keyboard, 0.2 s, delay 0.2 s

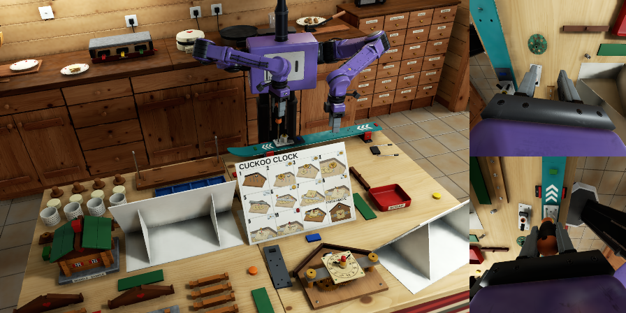R 140 841 1550, -2 100 1, -47 -2 88, 33. L 363 867 1437, 0 100 1, 7 1 -100, 42. Base. Camera 1078, -4 57 82, 100 6 0

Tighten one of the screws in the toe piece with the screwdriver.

R> a1 q25 x33
